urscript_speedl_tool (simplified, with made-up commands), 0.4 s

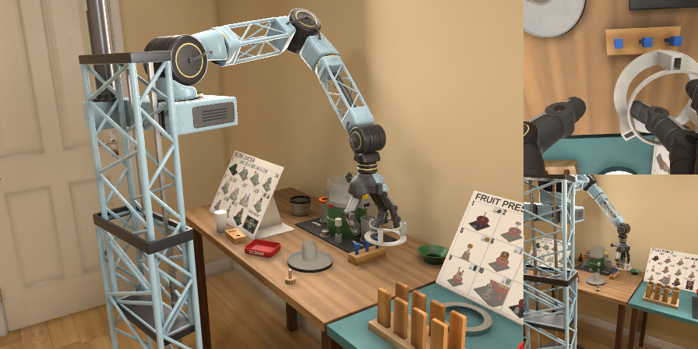R 305 551 1403, 1 100 0, 91 -1 41, 49, tips 0 -41 176, 30 92 178, 0 31 179, -30 92 177. Camera 707, -1 25 97, 100 5 0

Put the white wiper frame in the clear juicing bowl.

speedl(in_tool([0.205, 0.059, -0.187, -0.01, 0.00, -0.40]), a=5)
rq_move(199)
set_thumb([0.000, 0.000, 0.000])
set_index([0.000, 0.000, 0.000])
set_middle([0.000, 0.000, 0.000])
set_ring([0.000, 0.000, 0.000])
